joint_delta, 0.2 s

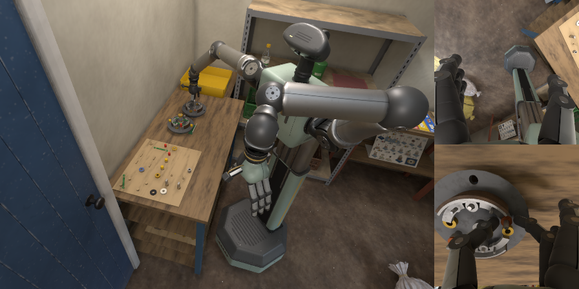R joints 43 92 -120 53 -16 36 -151, 102 -833 61, -1 -2 -100, -64 -77 2, 21, tips 0 -20 144, 23 82 144, 0 18 146, -23 79 144. L joints 155 32 -138 101 -78 49 -129, 493 265 546, 0 0 -100, 0 -100 0, 126, tips 0 76 145, 23 -74 147, 0 -74 147, -23 -74 147. Torso joints 883. Base. Camera 821 558 1135, -41 -59 -70, -86 51 8

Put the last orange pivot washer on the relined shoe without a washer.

R504509509509484495487499t500500500i500499500m500500500r500500500 B500500500
